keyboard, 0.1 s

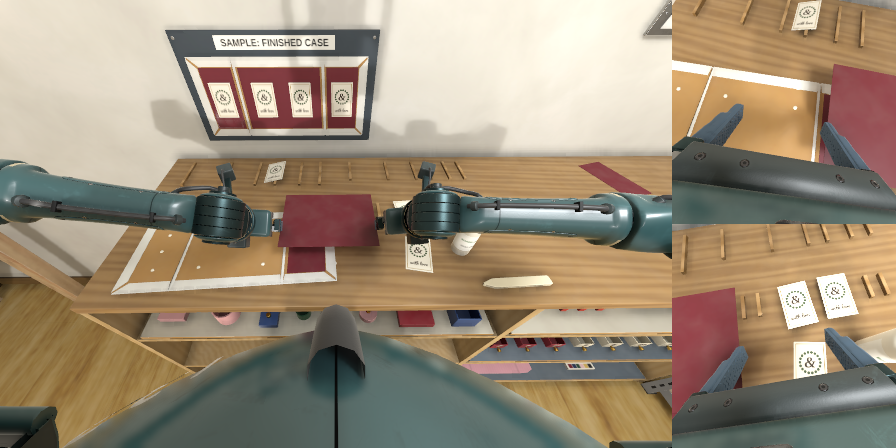R 155 415 377, 7 78 63, 99 -11 2, 108. L -186 409 365, -13 77 62, 99 13 5, 108. Base. Head 0 48. Camera 487, 0 74 67, 100 0 0

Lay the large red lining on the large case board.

R> a6 s9 z2 L> a5 s11 z2
